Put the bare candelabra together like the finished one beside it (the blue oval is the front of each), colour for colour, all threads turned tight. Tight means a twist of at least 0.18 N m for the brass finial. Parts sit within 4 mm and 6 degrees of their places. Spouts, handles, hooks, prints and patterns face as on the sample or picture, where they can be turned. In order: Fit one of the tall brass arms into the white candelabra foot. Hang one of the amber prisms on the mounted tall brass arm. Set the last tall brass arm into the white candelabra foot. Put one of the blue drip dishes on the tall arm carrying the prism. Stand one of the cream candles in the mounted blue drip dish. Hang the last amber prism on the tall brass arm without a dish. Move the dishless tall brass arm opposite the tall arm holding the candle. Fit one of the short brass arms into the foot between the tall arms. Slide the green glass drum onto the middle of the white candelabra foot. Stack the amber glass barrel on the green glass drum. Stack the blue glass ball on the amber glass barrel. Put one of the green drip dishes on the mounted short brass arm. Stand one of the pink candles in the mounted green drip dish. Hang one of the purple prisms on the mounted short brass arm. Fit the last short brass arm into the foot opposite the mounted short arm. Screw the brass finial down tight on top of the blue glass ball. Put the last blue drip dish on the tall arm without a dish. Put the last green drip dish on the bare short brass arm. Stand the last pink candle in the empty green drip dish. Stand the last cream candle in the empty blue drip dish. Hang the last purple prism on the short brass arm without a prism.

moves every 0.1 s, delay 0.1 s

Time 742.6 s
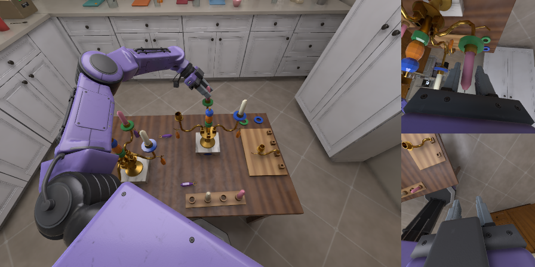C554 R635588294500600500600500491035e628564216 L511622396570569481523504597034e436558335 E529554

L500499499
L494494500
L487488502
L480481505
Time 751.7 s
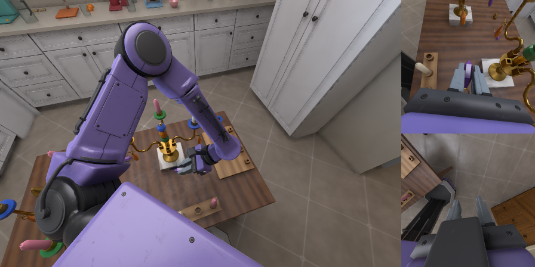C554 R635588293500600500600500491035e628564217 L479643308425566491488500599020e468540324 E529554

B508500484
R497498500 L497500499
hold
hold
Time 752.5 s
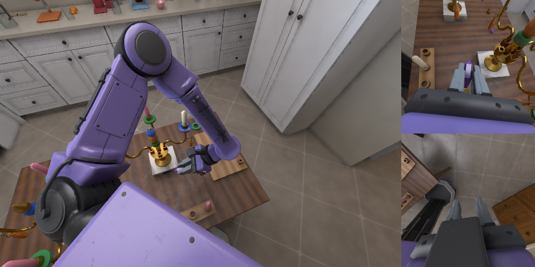C554 R635588294500600500600500491035e628564216 L479643308425566491488500599020e471540326 E529554

hold
hold
R500500500
hold
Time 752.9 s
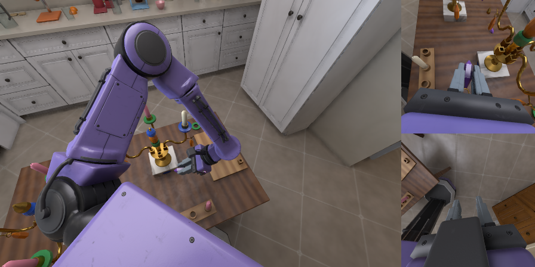C554 R635588294500600500600500491035e629564216 L479643308426566491488500599020e471540326 E529554

hold
L506494509500503497500
L514489521501506494500
L526487539501509490500e486493501
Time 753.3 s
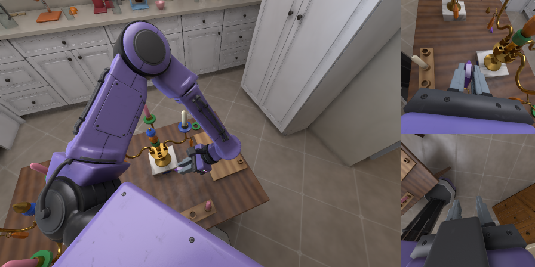C554 R635588294500600500600500491035e628564216 L480642310426567492490500600020e471539326 E529554

L534490553501511488500e485500505
L539494565500513486500e484507509
L540497572499515485500e484513512
L537500576499516484500e481518514
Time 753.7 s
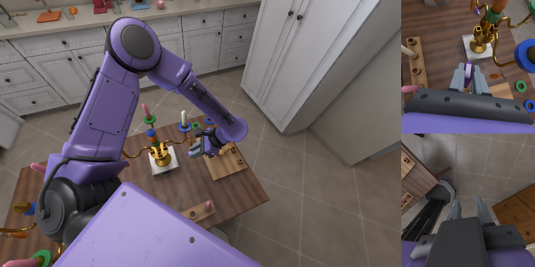C554 R635588294500600500600500491035e628564216 L492639328436577501503501600020e466539327 E529554

L534502577498517482500e478523516
L529504579498518481500e474527516
L523505581496520480500e470530516
L513507581494522478500e465533515
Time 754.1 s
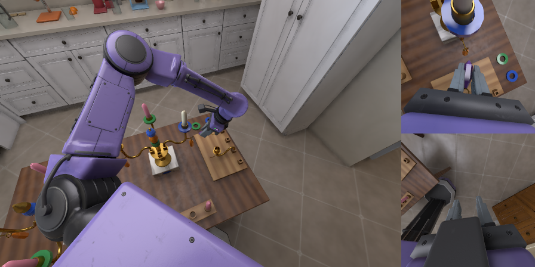C554 R635588294500600500600500491035e628564216 L503639354455589509522501597020e459546332 E529554

L503509580493523477500e460535513
L488511575491524476500e455536510
L474511568489525476500e452538506
L458511557487525477500
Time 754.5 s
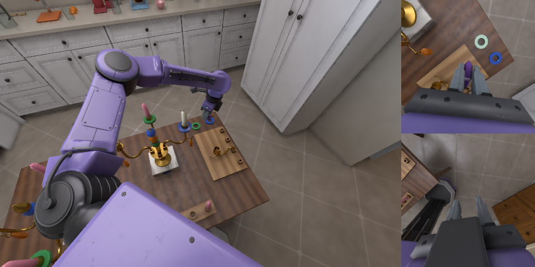C554 R635588294500600500600500491035e628564216 L504642380482598508548502588020e447557336 E529554

L445512545486525478500
L434511531485523480500
L427511520484522482500
L423509508485520485500
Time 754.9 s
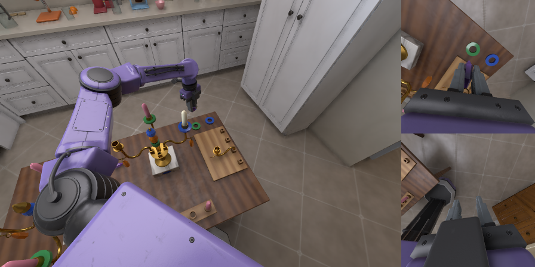C554 R635588294500600500600500491035e628564216 L485646394507599492571501571020e432568336 E529554

L422509500485519487500
L421509492486517490500
L422509486486516491500
L425509480486515492500e484516492
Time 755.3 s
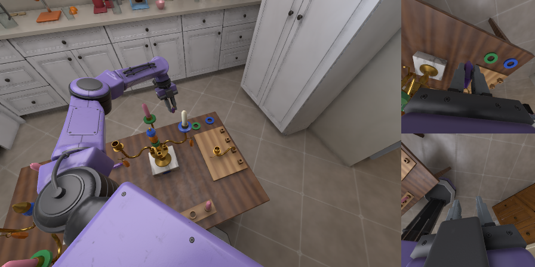C554 R635588294500600500600500491035e629564216 L459649394518594472584500554020e423574333 E529554

L431509475487514493500e485516494
L447509474489512495500
L464508475491510497500
L481506483
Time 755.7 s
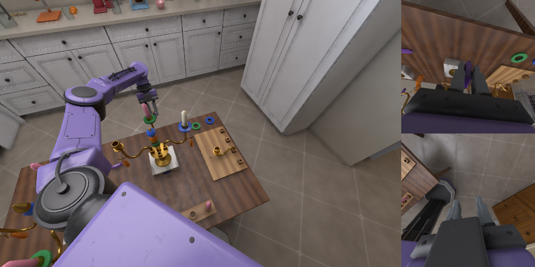C554 R635588294500600500600500491035e629564216 L437653386520588456592499540020e417579331 E529554

L493503491497503499500
hold
hold
L500500500
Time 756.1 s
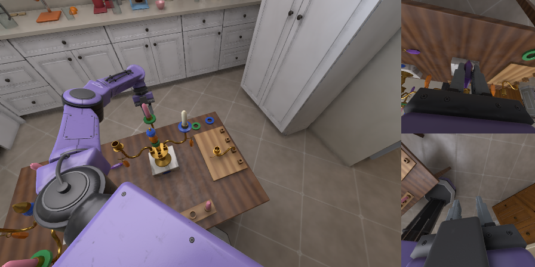C554 R635588294500600500600500491035e628564216 L434654383519586452593500536020e415580330 E529554

hold
L501502498
L503505494
L505508490
L505509489
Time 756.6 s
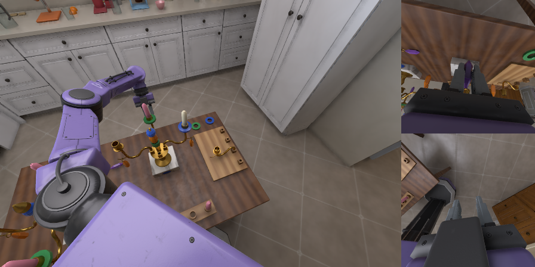C554 R635588294500600500600500491035e628564216 L434655382519586452593500536020e415580329 E529554

L505509490
L503508491
L503508491
L503508491
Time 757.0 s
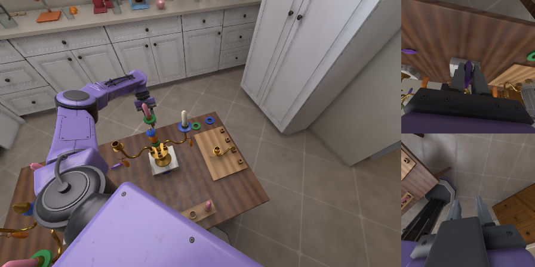C554 R635588294500600500600500491035e629564216 L436658378519586452593500536020e412580328 E529554

L503508492
L503508492
L502506494
hold
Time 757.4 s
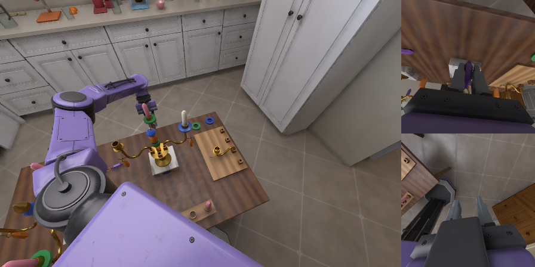C554 R635588294500600500600500491035e629564216 L437661376519586452593499536020e410580327 E529554

hold
hold
L500500500500500500516
hold
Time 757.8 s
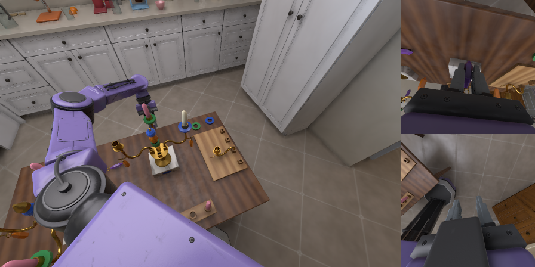C554 R635588294500600500600500491035e628564216 L437661375519586452593499537021e409580326 E529554

hold
hold
L500499501
L497490509
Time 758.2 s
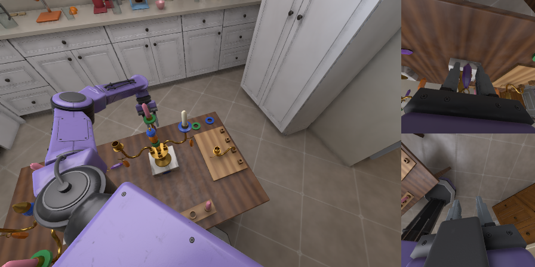C554 R635588294500600500600500491035e628564216 L437661375519586452593499537036e409580326 E529554

L494481517
L493473521500499501500
L496470521501497501500
L506463523504492502500
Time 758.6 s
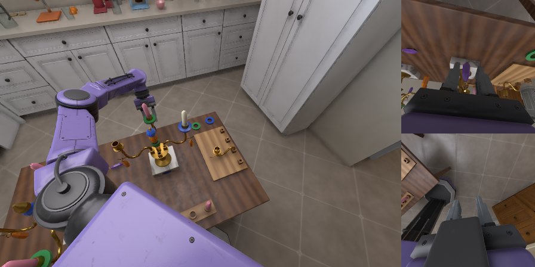C554 R635588294500600500600500491035e628564216 L435655380519586452593500537036e412579328 E529554

L516455527507486503500
L528447530509480505500
L537441531510475507500e500479500
L543438527511472509500e498475497
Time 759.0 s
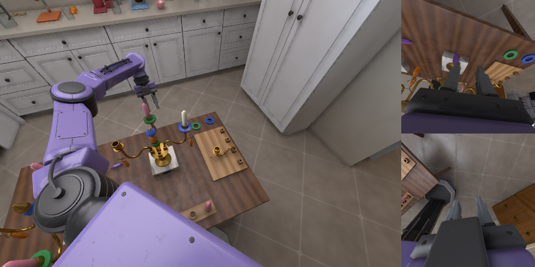C554 R635588294500600500600500491035e629564216 L441640390523590463585500552036e414574329 E529554

L545436520511470510500e496474495
L546435508511469511500
L545435497510468512500
L542436484509468513500
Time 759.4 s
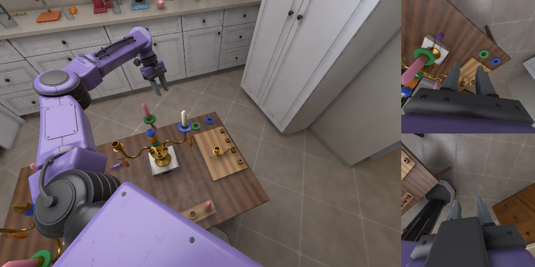C554 R635588294500600500600500491035e628564216 L456618396520596483562501578036e413565328 E529554

L539438473508468514500
L535444464506471513500
L532450460504474512500e504472493
L527462464502479510500
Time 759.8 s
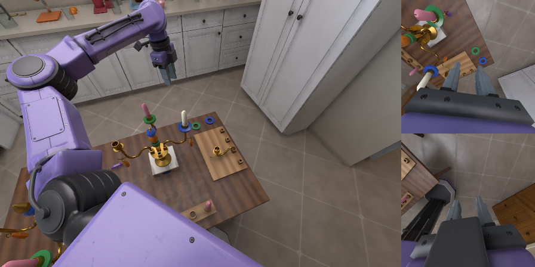C554 R635588294500600500600500491035e628564216 L469598387508600498530500595036e411554325 E529554

L522473472501484508500
L513485484500490505500
hold
hold
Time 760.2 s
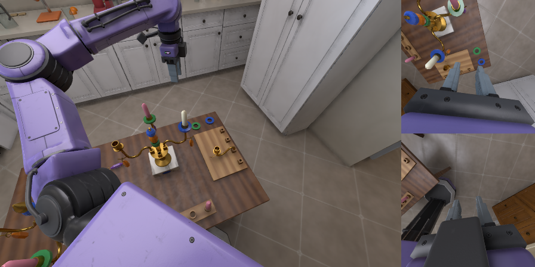C554 R635588294500600500600500491035e628563216 L476588379500600501513499599036e413547324 E529554

hold
L500500500
hold
hold
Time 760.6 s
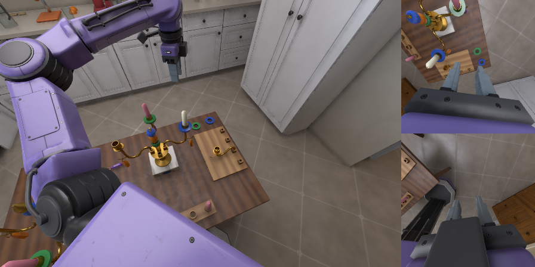C554 R635588294500600500600500491035e629563216 L477588378500600500512500599036e414546324 E529554

hold
R500495500e500495500 L500495500e500496501
R500487500e500487500 L500487500e500488501
R500477500e500477500 L500477500e500479500
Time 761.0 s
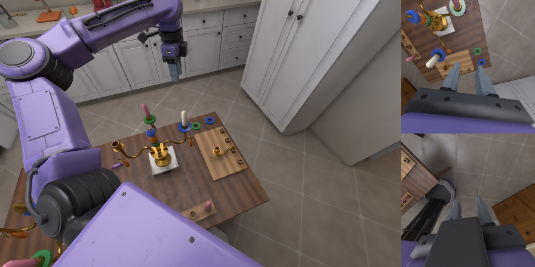C554 R635588294500600500600500491035e628564216 L477588378499600500512500599036e414547324 E529554

R500470500e500472501 L500471499e501473500
R500467499e499469501 L500467499e501470499
R499470500e500471501 L500470499e501472500
R499475500e500474500 L499474500e500474500
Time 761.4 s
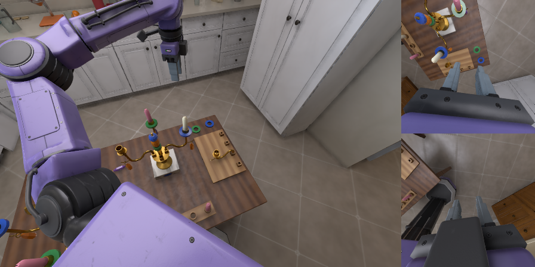C554 R635586294500600500600500491035e628564216 L477587378500600500512500599036e414547324 E529554

R500482500e501479499 L500482500e499478501
hold
L500497500
hold
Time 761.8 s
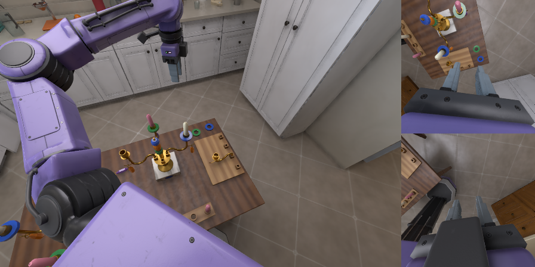C554 R635588294500600500600500491035e629564216 L477588378499600500512500599036e414547324 E529554

hold
hold
B495500504
B486500511
B474499521
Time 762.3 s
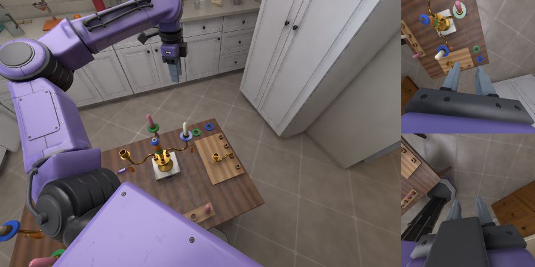C555 R635588294500600499600500491035e628564215 L476589378499600500512500599036e414547323 E529554

R496497497 L496498496 B462499531
B452498538
B445498543
L498498497 B439497548
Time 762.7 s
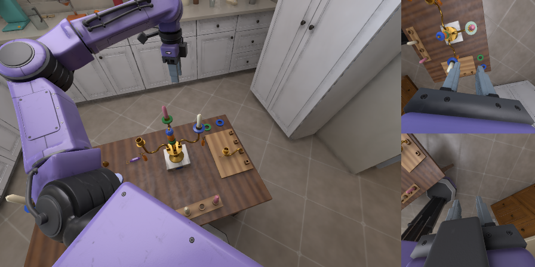C555 R635588294500600499600500491035e628563215 L476589378499600500512500599036e414547323 E529554

B435497550
B434497550
R500499499 B435497548
L500499499 B438497547
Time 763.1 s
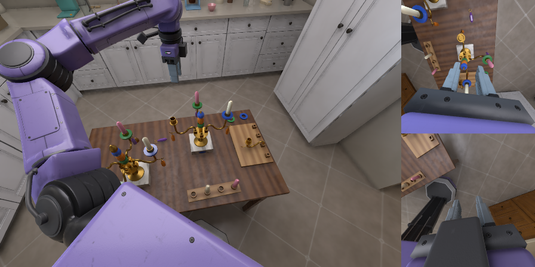C554 R635588294500600499600500491035e629563216 L476589378500600500512500599036e414547323 E529554

B444497543
B452498536
B461499528
B472499520
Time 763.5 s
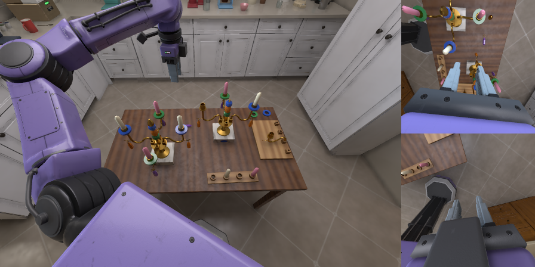C554 R635587294500600500600500491035e629564217 L476588378500600500512500599036e415547324 E529554

R503502501 L504501502 B484499512
R503502501 B496499504
L503502504 B508499503
B520500507
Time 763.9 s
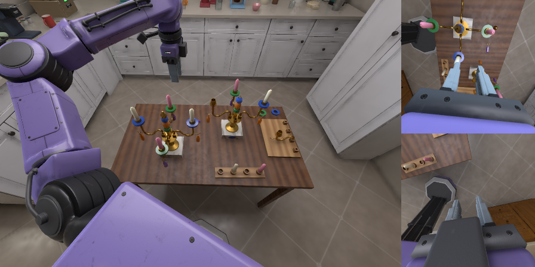C554 R635588294500600500600500491035e629564217 L477588378500600500512500599036e415547325 E529554

B531500513
B541500518
B549501521
R500501504 B556501525
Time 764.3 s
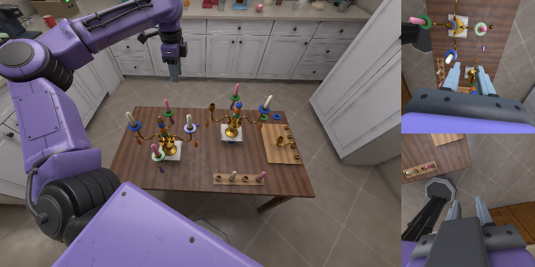C554 R635588294500600500600500491035e629564217 L477588378500600500512500599036e414547325 E529554

B562501525
B566501525
B567501527
B566502527
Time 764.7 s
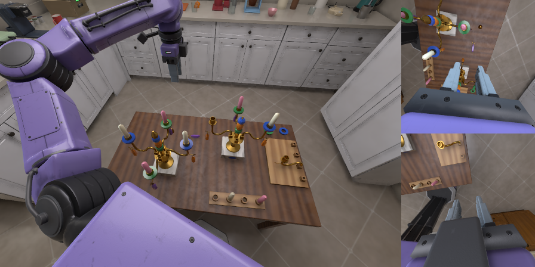C554 R635588294500600500600500491035e628563217 L476588378500600500512500599036e414547324 E529554

B564502526
B559501523
B553501519
B544501517
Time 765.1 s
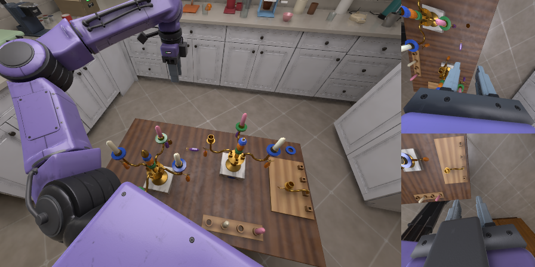C555 R635588294500600499600500491035e628563216 L476589378499600500512500599036e414547323 E529554

R500499496 B535501514
B524500509
B513500504
R498498496
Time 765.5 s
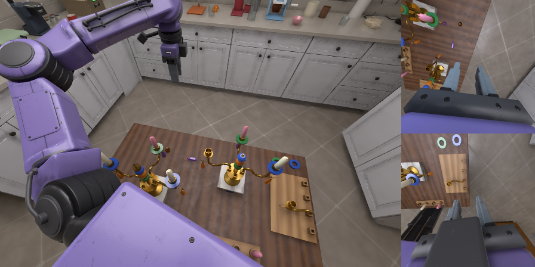C555 R635588294500600499600500491035e628563215 L476589378499600500512501599036e414546323 E529554

hold
hold
hold
L501501502
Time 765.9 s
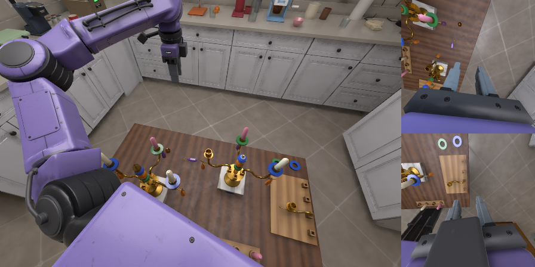C554 R635588294500600500600500491035e629564217 L477588378500600500512500599036e414547324 E529554

hold
hold
hold
R494500497500501500500
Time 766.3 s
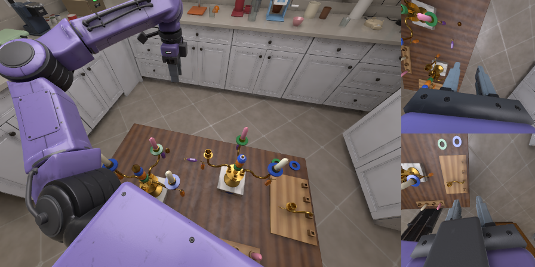C554 R635588294500600500600500491035e628563216 L476588378499600500512500599036e414547323 E529554

R488504496500502499516
R479520495500503499500
R472539493500503498500
R466558491500503499500
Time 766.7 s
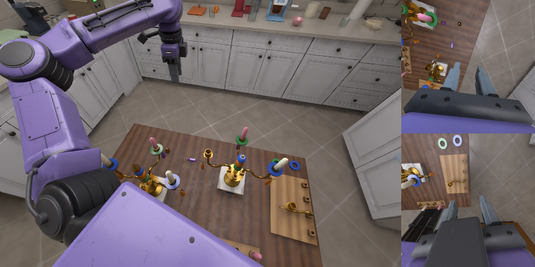C554 R632590293501600500599499489051e629564214 L477588378500600500512500599036e414547324 E529554

R464568489500503499500e503527481
R463574489500504499500e502526484
R463576490500504499500e500526488 Le500500500
R463576491500504499500e499525493
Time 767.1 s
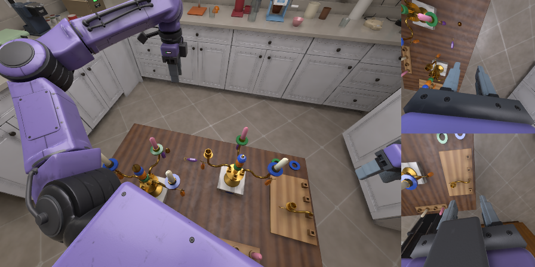C554 R620611290503600499599497485051e630572208 L477588378500600500512500599036e414547324 E529554

R464576490500503499500
R465577490500503499500
R466577490500503499500
R469576491500503499500e497525506
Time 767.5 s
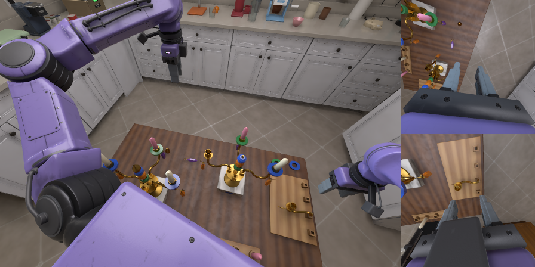C554 R608638286505600499598495481051e629580206 L477589378500600500512500599036e414547324 E529554

R474573492500503499500e496527507
R481562494e495525508
R489547496501502499500
R495528498
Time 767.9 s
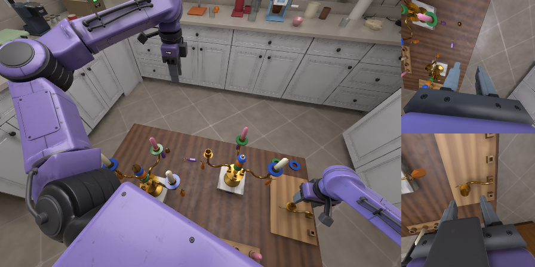C554 R599663283506600498597494478051e628589209 L476588378500600500512500599036e414547324 E529554

R498513499
hold
hold
hold
